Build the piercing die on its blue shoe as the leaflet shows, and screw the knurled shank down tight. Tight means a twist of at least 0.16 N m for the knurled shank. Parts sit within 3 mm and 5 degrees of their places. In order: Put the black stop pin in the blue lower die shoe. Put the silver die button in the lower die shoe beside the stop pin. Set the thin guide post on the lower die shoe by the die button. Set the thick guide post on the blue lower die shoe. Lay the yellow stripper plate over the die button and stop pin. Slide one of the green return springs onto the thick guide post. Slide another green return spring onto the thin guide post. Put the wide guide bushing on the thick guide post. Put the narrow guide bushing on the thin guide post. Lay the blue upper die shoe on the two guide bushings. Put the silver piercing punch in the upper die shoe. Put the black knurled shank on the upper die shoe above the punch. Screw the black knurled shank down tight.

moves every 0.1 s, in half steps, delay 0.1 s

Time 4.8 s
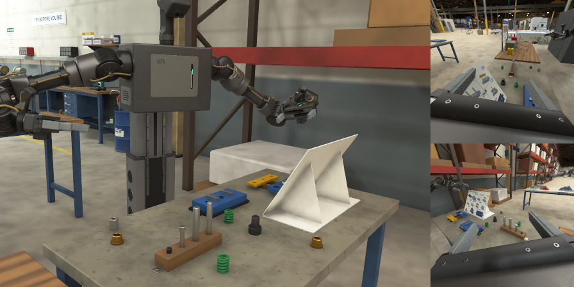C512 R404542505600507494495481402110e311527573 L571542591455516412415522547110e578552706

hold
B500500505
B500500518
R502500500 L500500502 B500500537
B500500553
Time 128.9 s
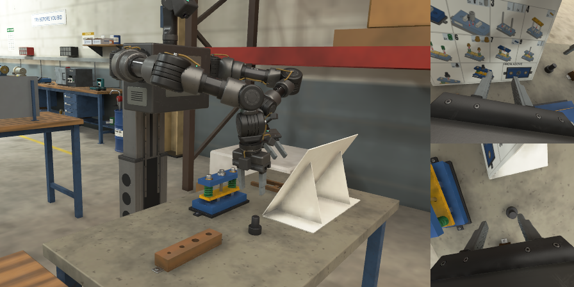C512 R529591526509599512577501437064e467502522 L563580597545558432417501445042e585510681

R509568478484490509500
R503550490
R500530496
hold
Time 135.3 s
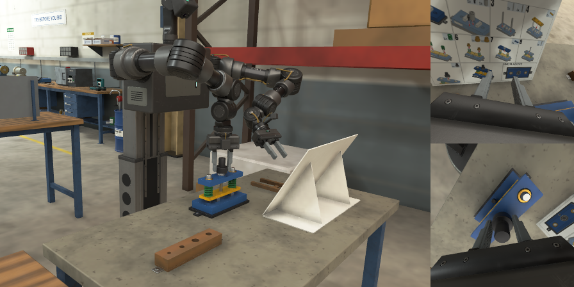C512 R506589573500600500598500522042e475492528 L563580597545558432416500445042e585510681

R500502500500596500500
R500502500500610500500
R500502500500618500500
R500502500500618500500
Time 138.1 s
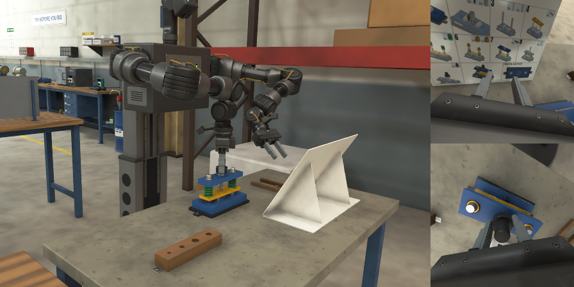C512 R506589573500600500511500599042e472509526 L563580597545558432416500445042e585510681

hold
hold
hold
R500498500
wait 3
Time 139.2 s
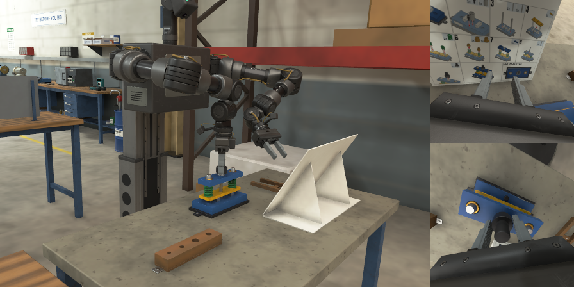C512 R506589573500600500502500600051e473504526 L563580596545558432416501445042e585510681

R500500500500378500500
R500498500500374500500e504484504
R498500500500376500500
R500500500500374500500
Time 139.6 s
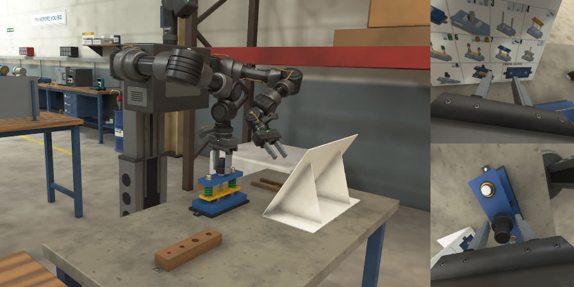C512 R506590573500600500431500572055e474498527 L563580596545558432416500445042e585510681

R500500500500376500500e504484504
R502500500500374500500
R500500500500376500500
R498500500500376500500
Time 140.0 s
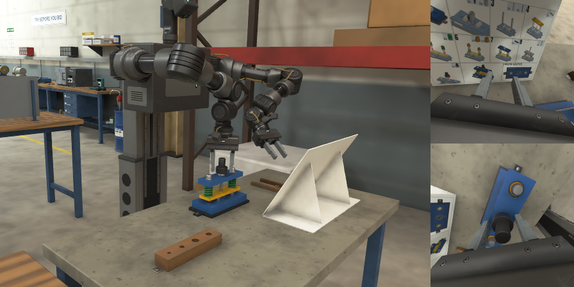C512 R506590573500600500400500499055e475495527 L563580597545558432416500445042e585510681

R498498500500376500500e504480504
R500500500500376500500
R500500500500376498500
R500500500500376500500
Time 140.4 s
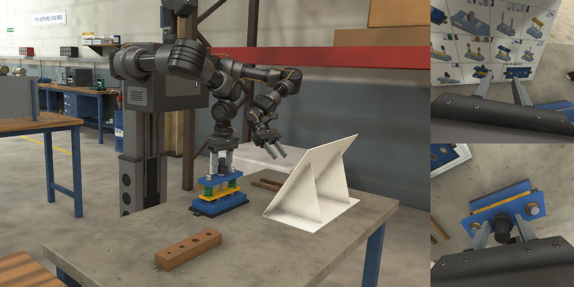C512 R506590573500600500432500427055e476492528 L563580596545558432416500445042e585510681

R500498500502374500500e502480504
R500500500500374500500
R500500500500376500500
R498500500500374500500
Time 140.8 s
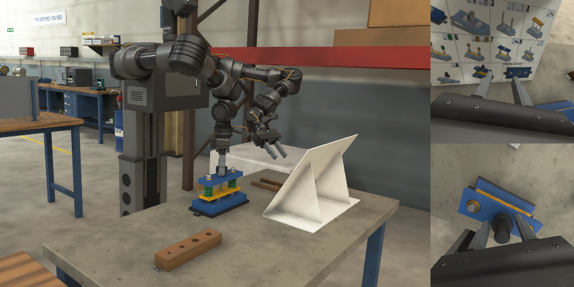C512 R506590572500600500507500400055e476489529 L563580596545558432416500445042e585510681

R500498500502376500500
R500500500502374500500e504480508
R500500500500374500500
R500500500500374498500
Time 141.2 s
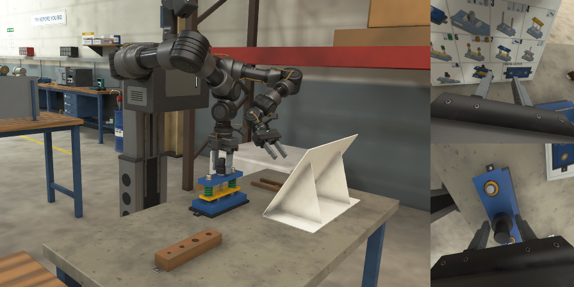C512 R506590572500600500577501436055e477487530 L563580596545558432416500445042e585510681

R500498502500376498500
R500500500500376500500
R498500500500374500500e507480512
R500500500500378500477
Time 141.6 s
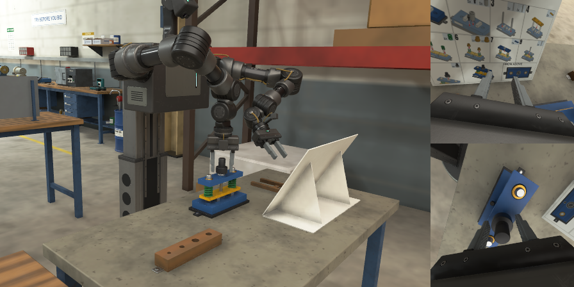C512 R506590573500600500599500512055e478484532 L563580597545558432416500445042e585510681

R500498500500402500500
R500500500500432500500
R500500500500464500500
hold
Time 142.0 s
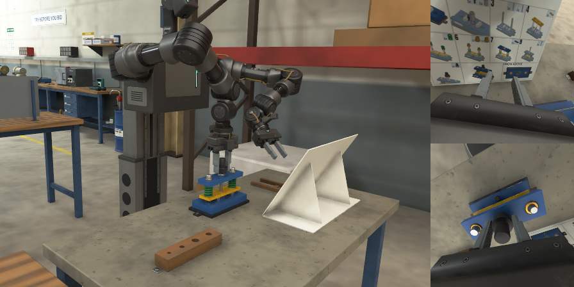C512 R506590573500600500578500563041e479481533 L563580597545558432416500445042e585510681

hold
hold
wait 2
R500500500500526500500
R500500500500556500500
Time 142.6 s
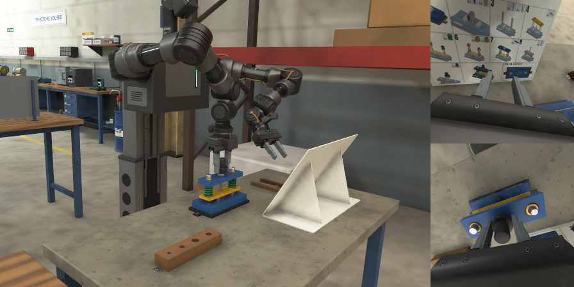C512 R506590573500600500574500567041e479481534 L563580596545558432416500445042e585510681

R500500500500590500500
R500500500500610500500
R500500500500620500500e496512492
R500500500500624500500
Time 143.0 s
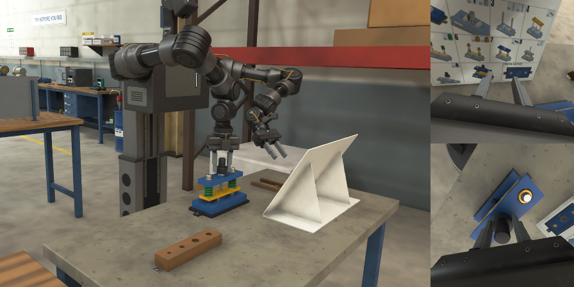C512 R506590573500600500599500515041e478483532 L563580596545558432416500445042e585510681

R500500500500624500500
R500500500500624500500
R500500500500626500500e496514492
R500500500500626500500
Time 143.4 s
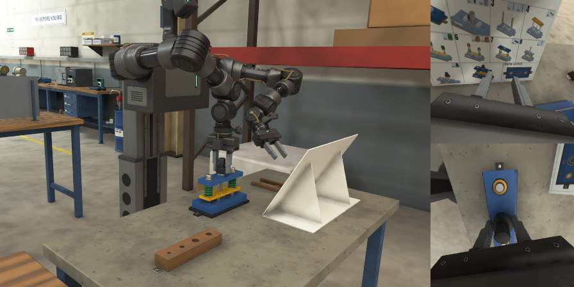C512 R506590573500600500585500447041e477486531 L563580597545558432416500445042e585510681

R500500500500624500500
R500500500500624500500
R500500500500624500500e496512494
R500500500500620500500
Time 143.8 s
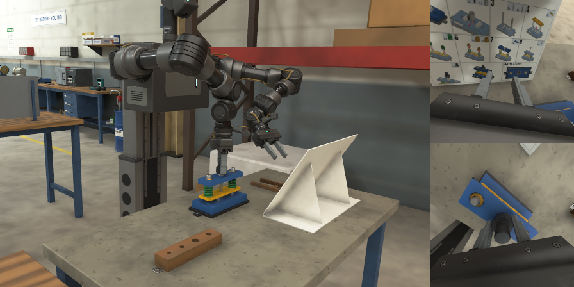C512 R506590572500600500510500401041e477489529 L563580596545558432416500445042e585510681

R498500500500596500500
R498500500500568500500
R500500500500546500500
R500500500500540500500
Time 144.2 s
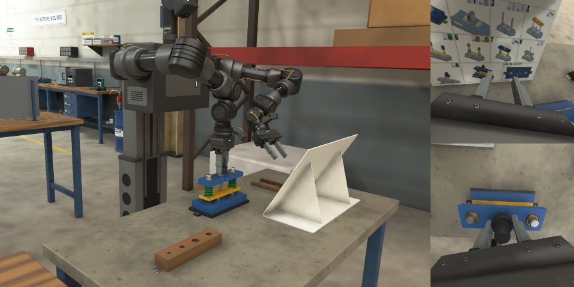C512 R506590572500600500457500410041e476491529 L563580597545558432416500445042e585510681

R500500500500540500500
R500500500500542500500
R500500500500542500500
R500500500500540500500
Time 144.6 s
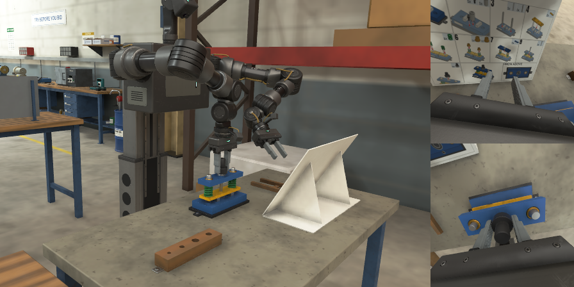C512 R506590572500600500432500427041e476492528 L563580596545558432416500445042e585510681

R500500500500540500500e498498496
R500500500500540500500
R500500500500542500500
R500500500500546500500
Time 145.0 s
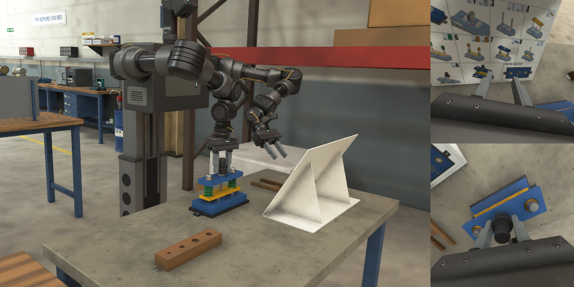C512 R506590572500600500417500444041e476493528 L563580597545558432416500445042e585510681

R500500502500572500500
R500500502500598500500
R500500502500618500500e496514494
R500500500500624500500e498504498
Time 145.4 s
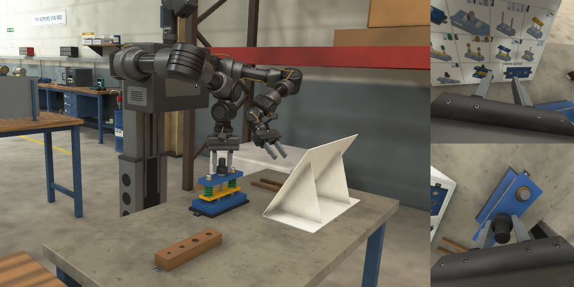C512 R506590572500600500401500485041e475495528 L563580596545558432416500445042e585510681

R500500500500624500500e502488502
R500500500500624500500
R500500500500624500500e500500502
R500500500500624500500
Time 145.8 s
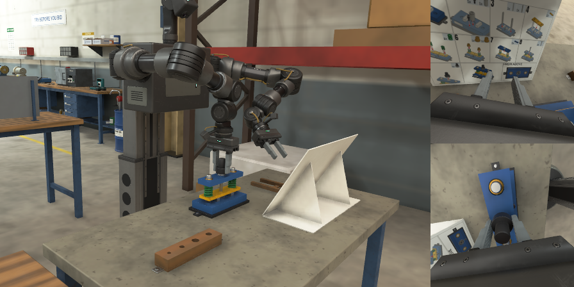C512 R506590572500600500421500561041e475494528 L563580597545558432416500445042e585510681

R500500500500624500500
R500500500500620500500e502494504
R500500500500598500500
R500500500500564500515e504486506
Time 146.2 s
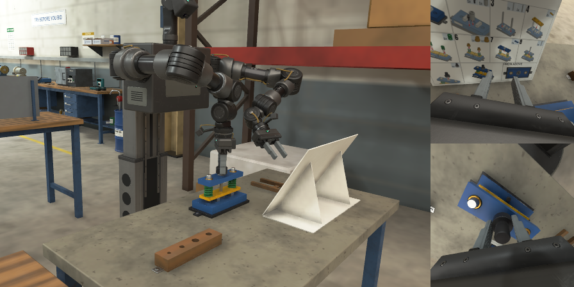C512 R506590573500600500497500600041e475496527 L563580596545558432416500445042e585510681

R500500500500510500500
R500500500500458500500
R500500500500414500500
R500500500500390500500e504484504
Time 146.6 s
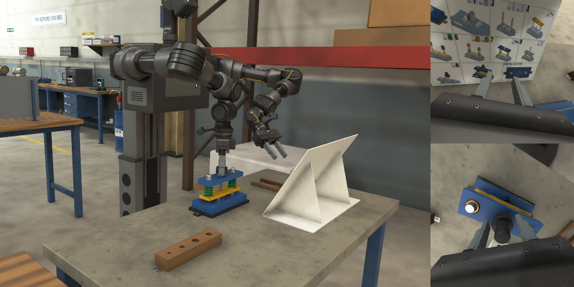C512 R506590572500600500498500600056e475494528 L563580596545558432416500445042e585510681

R500500500500378500500
R500498500500376500500
R500500502500372500500e506482508
R500500502500374500500
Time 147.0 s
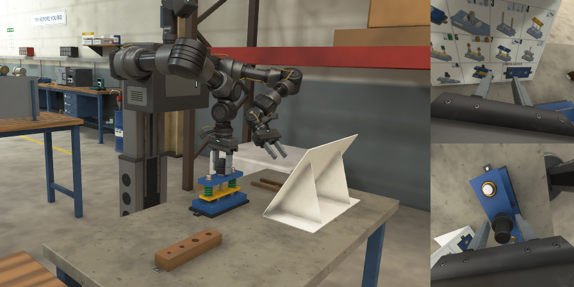C512 R506590572500600500435500576056e476492528 L563580597545558432416500445042e585510681

R498500500500374500500
R498498500500374500500
R498500500500372500500e504482506
R500500500500372500500
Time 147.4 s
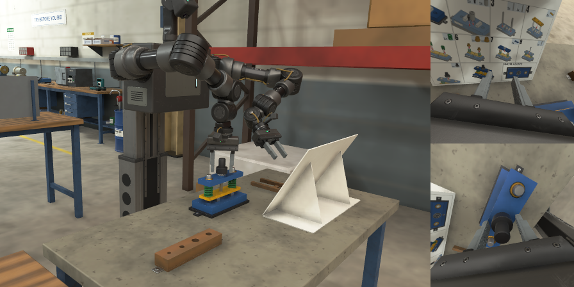C512 R506590573500600500400500505056e477489530 L563580597545558432416500445042e585510681

R500500500500372500500
R500500500502374500500e504482508
R500500500502376500500
R500498500500376498500
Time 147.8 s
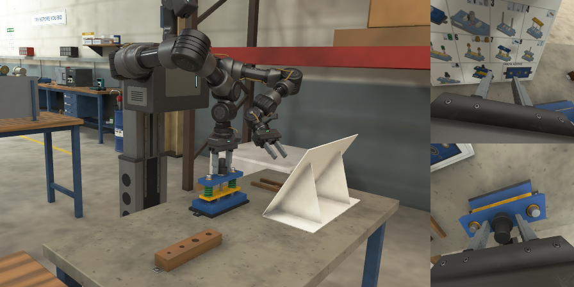C512 R506590573499600500437500423056e478486531 L563580596545558432416500445042e585510681

R500498500500374498500
R500498500500374500500e504482508
R500500500500374500500
R500500500500372500500
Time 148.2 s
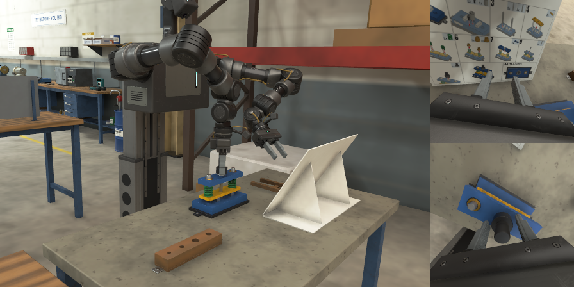C512 R506590572500600500513500401056e479482533 L563580596545558432416500445042e585510681

R498500500500374500500e500504500
R498500500500376500500
R500500500502376500500
R500500500500374500500e500498500
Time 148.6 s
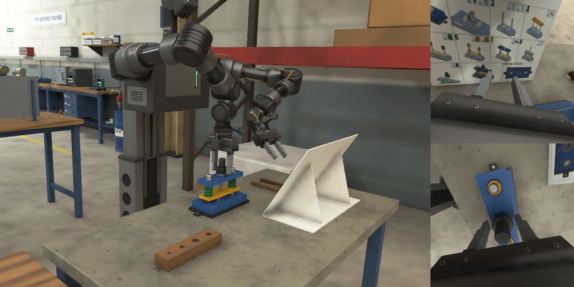C512 R506590573500600500581500442056e479482533 L563580597545558432416500445042e585510681

R500500500500374500500e498504496
R500500502500374500500
R500500500500374500500
R500500500500378500477
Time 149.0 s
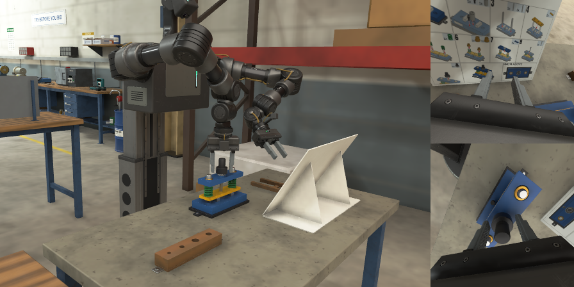C512 R506590573500600500598500519056e479482533 L563580596545558432416500445042e585510681

R498500500500400500500
R500498500500430500500
R500498500500462500500
hold
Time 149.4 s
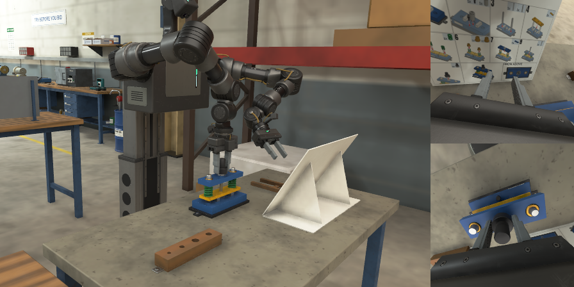C512 R506590573500600500570500571042e480480534 L563580597545558432416500445042e585510681

hold
hold
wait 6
R500498500500528500500
R500498500500558500500e496502494
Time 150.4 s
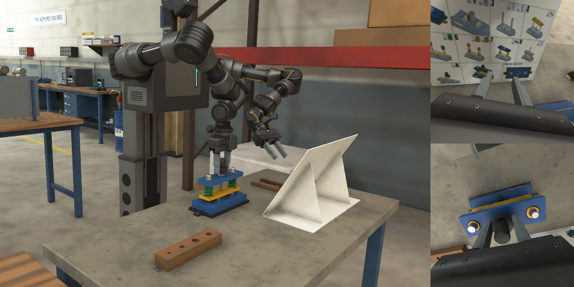C512 R506590573500600500568500574042e480480534 L563580596545558432416500445042e585510681

R500498500500592500500
R500498500500610500500
R500498500500622500500e493512490
R500498500500626500500
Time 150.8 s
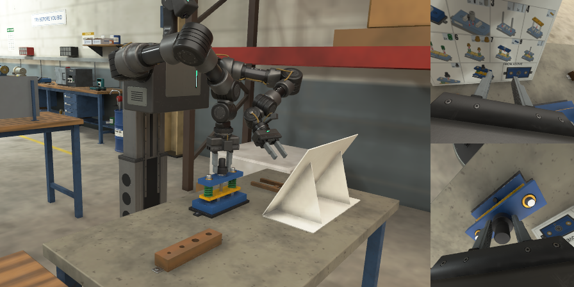C512 R506590573500600500595500532042e479481533 L563580597545558432416500445042e585510681

R500498500500626500500
R500498500500626500500
R500498500500626500500e493512490
R500498500500626500500
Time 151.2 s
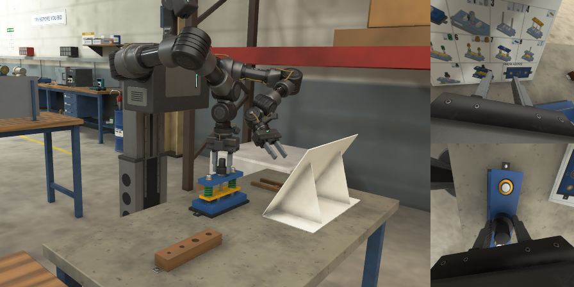C512 R506590572500600500592500461042e478485531 L563580596545558432416500445042e585510681

R498498500500628500500
R498498500500626500500
R498498500500626500500e496512494
R500498502500620500500
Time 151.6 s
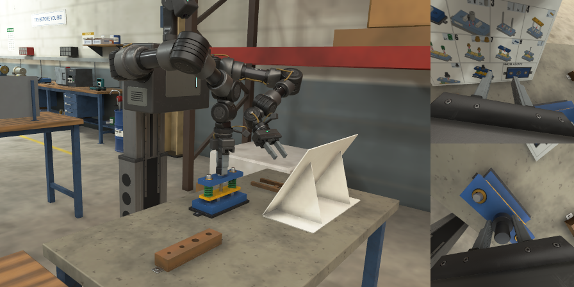C512 R506590572500600500534500406042e477488530 L563580597545558432416500445042e585510681

R500498502500594500500
R500498502500568500500
R500498502500548500500
R498498500500542500500
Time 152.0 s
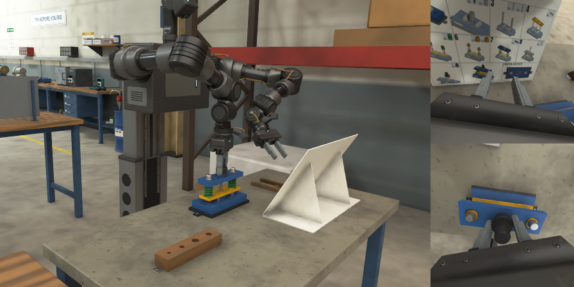C512 R506590572500600500461500408042e476490529 L563580596545558432416500445042e585510681

R500498500500540500500
R500498500500542500500
R500498502500542500500
R500498502500542500500
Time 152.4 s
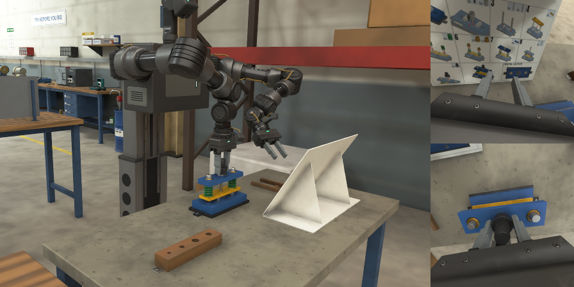C512 R506590572500600500438500422042e476491529 L563580596545558432416500445042e585510681

R500498502500540500500e500500500
R500498502500540500500
R500498502500542500500
R500498502500546500500
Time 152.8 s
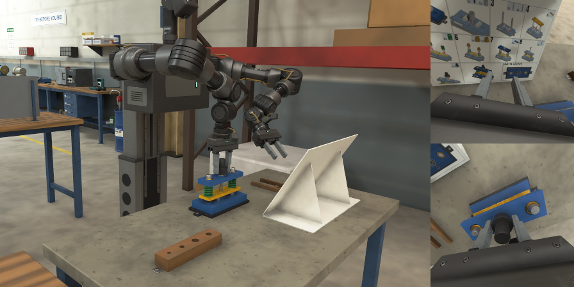C512 R506590572500600500419500441042e476492528 L563580596545558432416500445042e585510681

R500498502502572500500
R500498502502596500500e496506496
R500498502500590500500
R500498502500566500500
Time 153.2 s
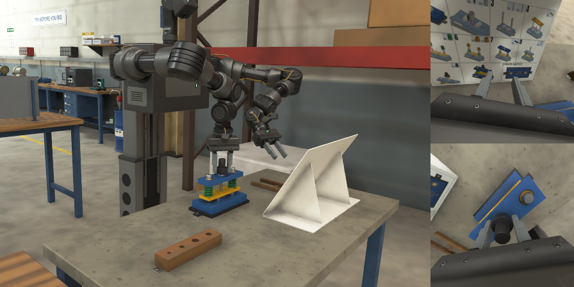C512 R506590572500600500402500482042e475494528 L563580596545558432416500445042e585510681

R500498502500548500500
R500498502500542500500
R500498502500542500500
R500498500500546500500
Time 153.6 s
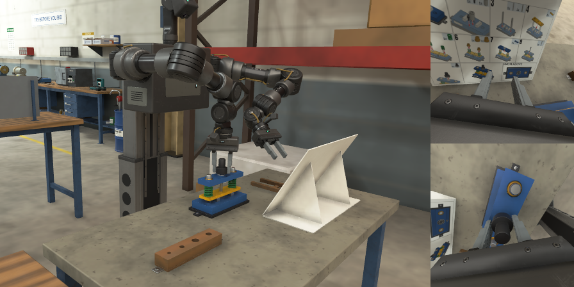C512 R506590572500600500402500519042e475495528 L563580596545558432416501445042e585510681

R500498500500572500500
R500498500500600500500e500494500
R500498500500622500500e502486502
R500498500500626500500
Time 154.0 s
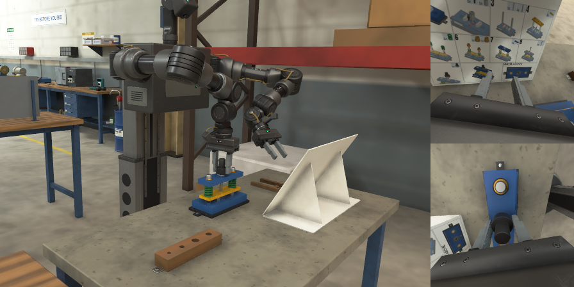C512 R506590572500600500420500560042e475496527 L563580596545558432416500445042e585510681

R500498500500626500500e498504498
R500498500500622500500
R500498500500600500500
R500498500500568500513
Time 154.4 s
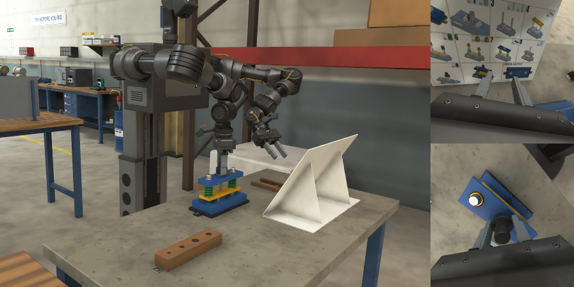C512 R506590572500600500478500597042e475496527 L563580596545558432416500445042e585510681

R500498500500510500500
R500498500500458500500
R500498502500414500500e504484504
R500500502500390500500
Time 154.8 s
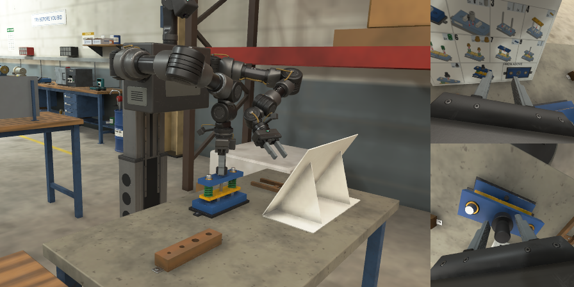C512 R506590572500600500504500600055e475497527 L563580597545558432416500445042e585510681

R500500500500376500500
R500500500500374500500e504482504
R498500498500374500500
R500498500500374500500
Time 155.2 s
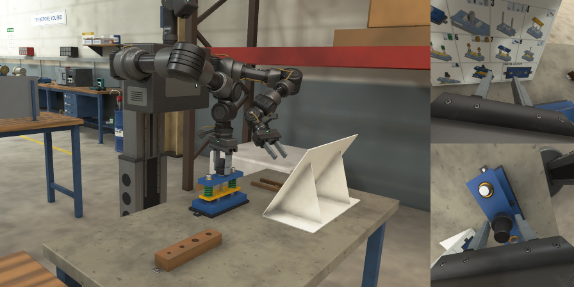C512 R506590573500600500435500576055e475494528 L563580597545558432416500445042e585510681

R498500500500374500500
R500500502500374500500e504480504
R500500500500374500500
R500498500500374500500
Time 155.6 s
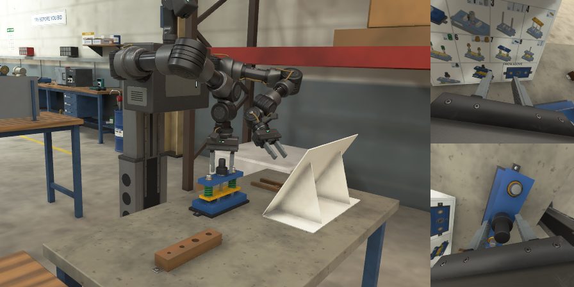C512 R506590573500600500400500504055e476491529 L563580597545558432416500445042e585510681

R500498500500374500500
R498500500500372500500e504482506
R500500500500374500500
R500500500500374500500
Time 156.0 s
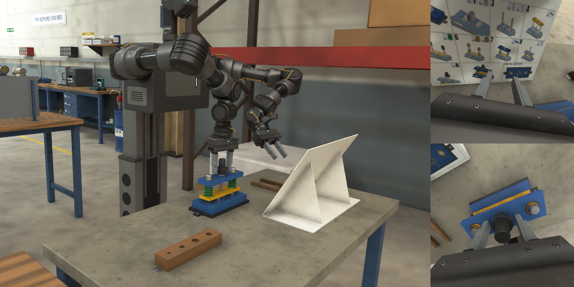C512 R506590573500600500429500429055e477488530 L563580596545558432416500445042e585510681

R500500502502376500500e504482508
R500500500502374500500
R500498500500374498500
R500498500500374498500
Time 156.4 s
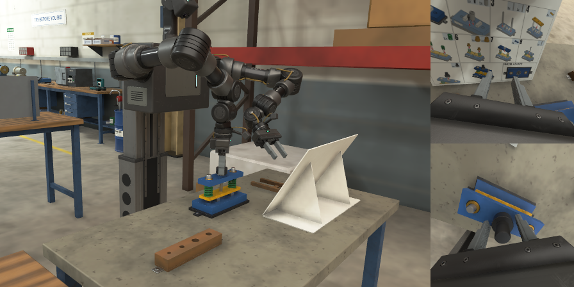C512 R506590573500600500493500400055e478484532 L563580597545558432416500445042e585510681

R498500500500372500500e504482508
R500500500500374500500
R500500500500374500500e502494504
R500500500500376500500e498504496
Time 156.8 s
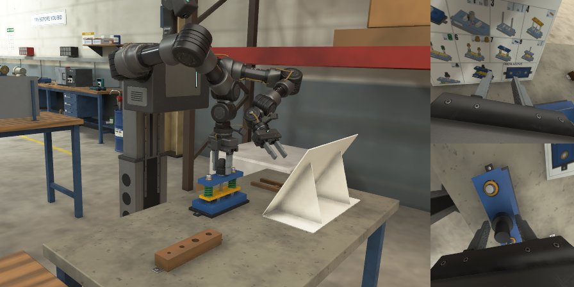C512 R506590572500600500576500435055e479481533 L563580596545558432416500445042e585510681

R498500500500376500500
R500500500500374500500 L500500500500498500500
R500500500500372500500
R500500500500378500477
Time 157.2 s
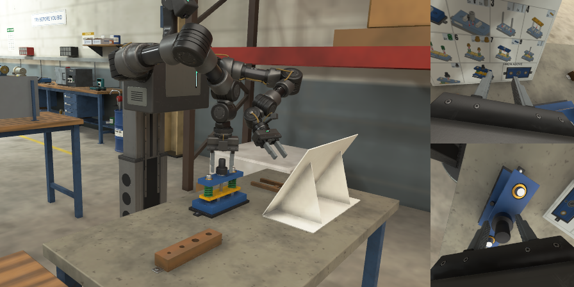C512 R506590572500600500599500510055e479481533 L563580596545558432417500445042e585510681

R500498500500402500500
R500498500500430500500e504486508
R500500500500462500500
hold
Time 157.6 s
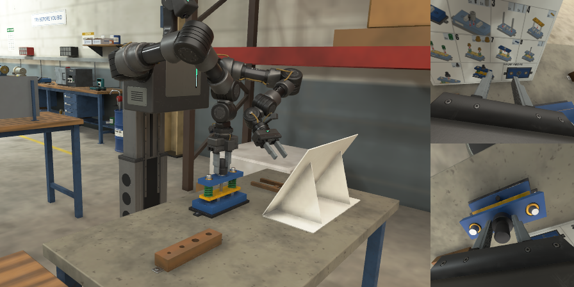C512 R506590573500600500572500569041e480479535 L563580597546558432417500444042e585510681

hold
hold
hold
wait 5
R500502500500528500500
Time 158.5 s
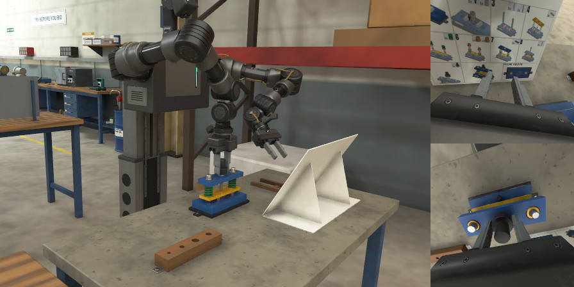C512 R506590573500600500567500574041e480479535 L563580597546558432417500444042e585510681

R500502500500558500500
R500502500500592500500
R500502500500612500500e496514492
R500502500500624500500
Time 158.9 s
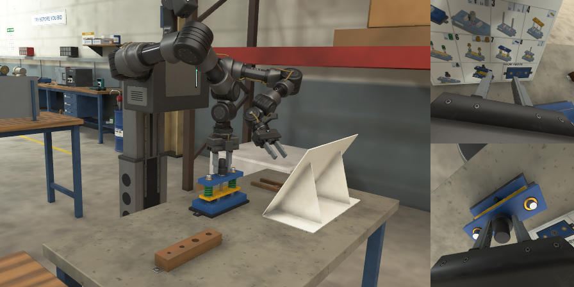C512 R506590573500600500591500542041e480480534 L563580597546558432417500444042e585510681

R500502500500628500500
R500502500500626500500
R500502500500626500500e496516492
R498502500500628500500
